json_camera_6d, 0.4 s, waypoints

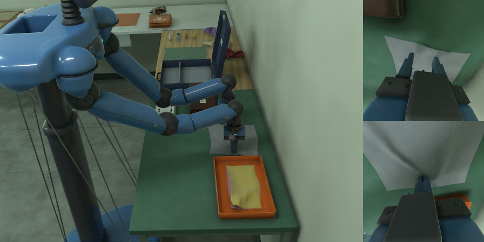R 242 132 1671, 5 83 56, 100 -1 -8, 2. L 232 2 1816, 5 83 56, 100 1 -9, 50. Base. Camera 1070, -5 -83 -56
{"right": {"position": [0.242, 0.132, 1.671], "rotation": [0.064, -0.565, 0.823, 0.997, -0.008, -0.083], "gripper": 0.002}, "left": {"position": [0.232, 0.002, 1.816], "rotation": [0.076, -0.560, 0.825, 0.996, 0.005, -0.088], "gripper": 0.050}, "base": [0.000, 0.000, 0.000]}

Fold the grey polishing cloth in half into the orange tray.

{"right": {"position": [0.242, 0.136, 1.672], "rotation": [0.064, -0.563, 0.824, 0.997, -0.006, -0.082], "gripper": 0.003}, "left": {"position": [0.249, 0.017, 1.821], "rotation": [0.070, -0.560, 0.826, 0.997, 0.001, -0.084], "gripper": 0.050}, "base": [0.000, 0.000, 0.000]}
